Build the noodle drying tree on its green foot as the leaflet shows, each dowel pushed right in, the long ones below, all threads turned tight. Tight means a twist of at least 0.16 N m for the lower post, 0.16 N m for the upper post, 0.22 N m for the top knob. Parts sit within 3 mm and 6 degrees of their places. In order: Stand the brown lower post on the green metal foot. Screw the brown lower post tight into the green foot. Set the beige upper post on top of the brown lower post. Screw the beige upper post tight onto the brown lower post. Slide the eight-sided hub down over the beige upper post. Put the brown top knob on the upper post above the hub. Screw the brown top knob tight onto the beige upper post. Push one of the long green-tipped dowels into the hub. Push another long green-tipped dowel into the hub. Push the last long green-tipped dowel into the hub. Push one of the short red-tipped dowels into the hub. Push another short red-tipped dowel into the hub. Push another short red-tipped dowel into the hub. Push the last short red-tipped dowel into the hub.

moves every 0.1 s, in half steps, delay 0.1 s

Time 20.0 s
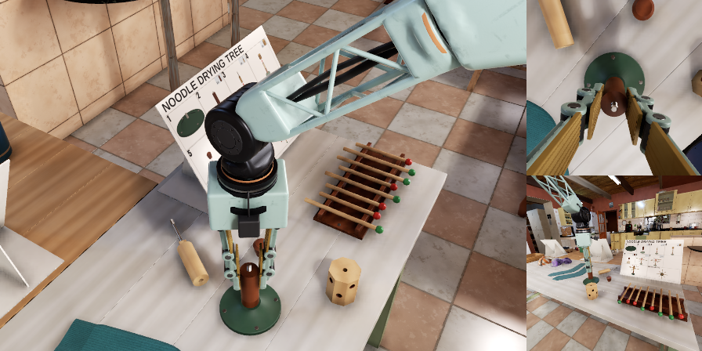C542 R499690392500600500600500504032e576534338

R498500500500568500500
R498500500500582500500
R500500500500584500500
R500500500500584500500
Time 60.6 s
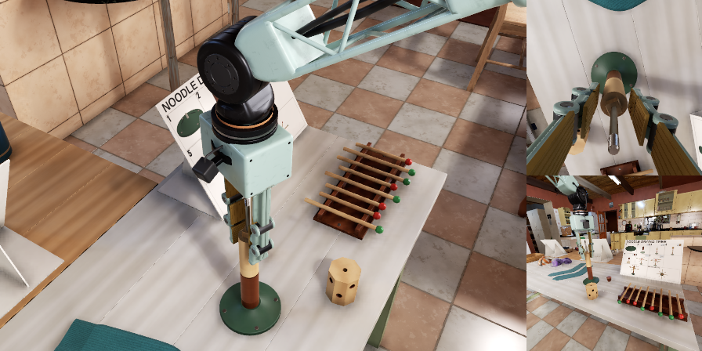C542 R499666393500600500436500577045e582522333

R500500500500418500500
R500500500500418500500
R500500500500416500500
R500500500500416500500
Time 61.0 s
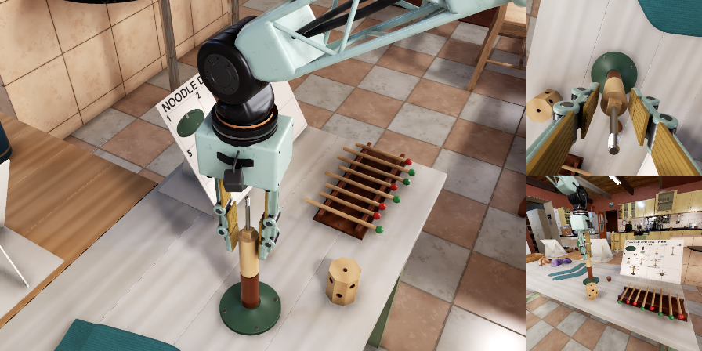C542 R499666393500600500403500526045e582522333

R500500500500418500500
R500500500500418500500
R500500500500418500500
R500500500500416500500
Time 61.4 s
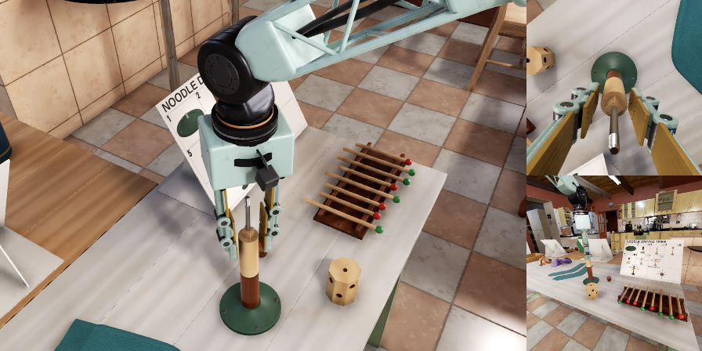C542 R499666393500600500406500465045e582522333

R500500500500416500500
R500500500500418500500
R500500500500418500500
R500500500500416500500
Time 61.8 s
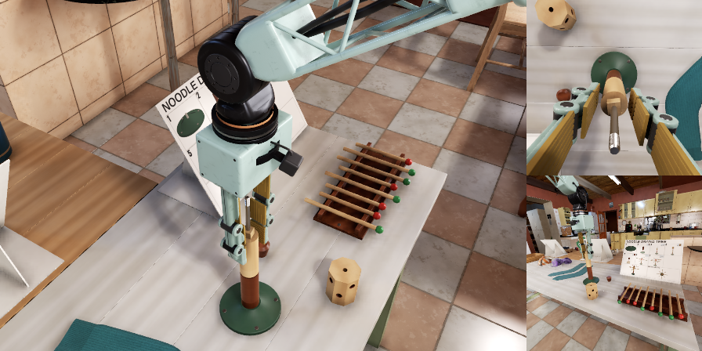C542 R499666393500600500444500417045e582522333

R500500500500418500500
R500500500500418500500
R500500500500418500500
R500500500500416500500
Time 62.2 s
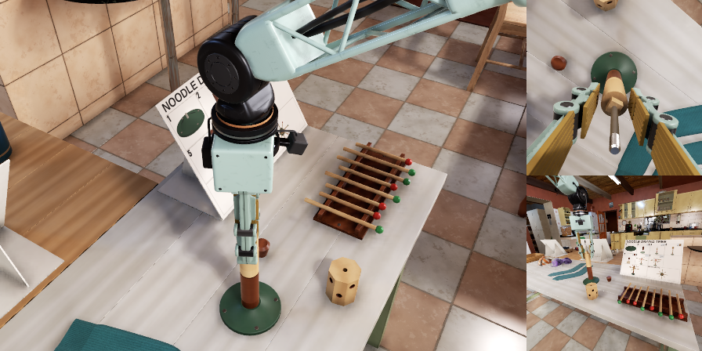C542 R499666393500600500502500400045e582522333

R500500500500418500500
R500500500500418502500
R500500500500418502500
R502500500500416500500
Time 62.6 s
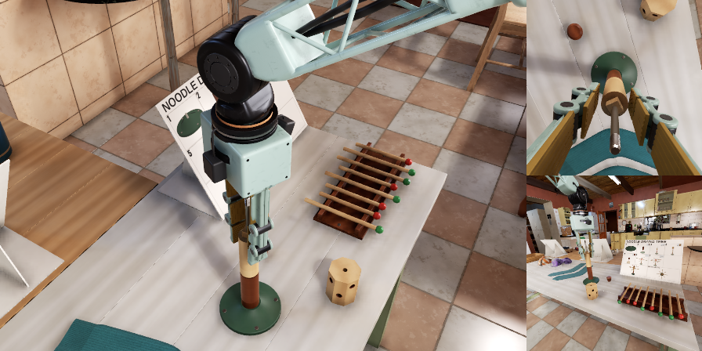C542 R499666393500600500559500420045e582522333

R500500500500416500500
R500500500500418500500
R500500500502418500500
R500502500502418500474
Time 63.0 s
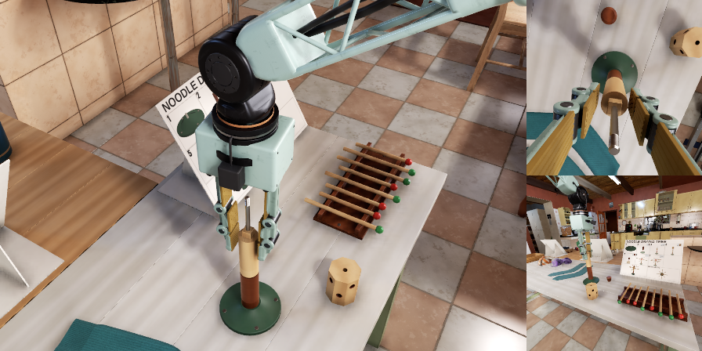C542 R499666393500600500595500469045e582522333

R500500500500444500500
R500500500
hold
R500500500500500500500
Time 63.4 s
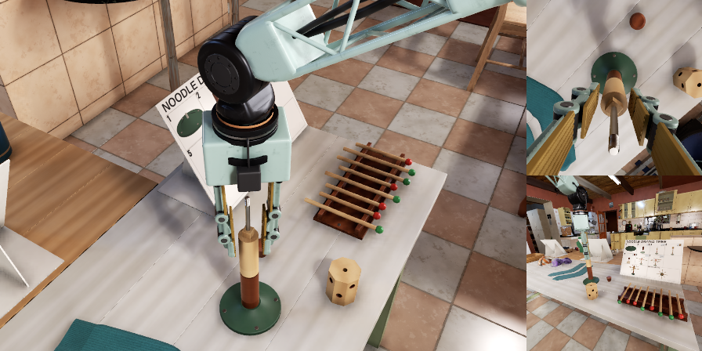C542 R499666393500600500600500509045e582522333

hold
hold
hold
hold
